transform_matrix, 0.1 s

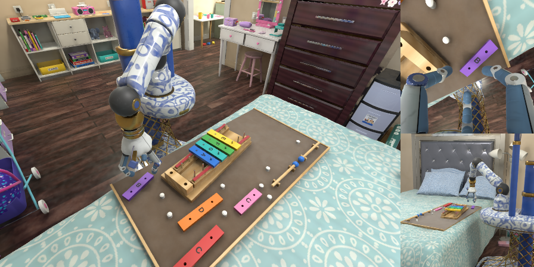R 459 -305 98, -1 1 -100, -88 -48 0, 64, tips 0 -40 147, 35 20 146, -35 20 147. Base. Camera 900 -440 597, -58 51 -64, 65 76 1
matrix: 0.479 -0.878 -0.009 0.459 -0.878 -0.479 0.010 -0.305 -0.014 0.003 -1.000 0.098; gripper: 0.064; thumb: 0.000 -0.040 0.147; index: 0.035 0.020 0.146; middle: -0.035 0.020 0.147
base: 0.000 0.000 0.000

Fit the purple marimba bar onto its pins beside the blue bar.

matrix: 0.319 -0.948 -0.003 0.452 -0.948 -0.319 0.009 -0.329 -0.009 0.000 -1.000 0.067
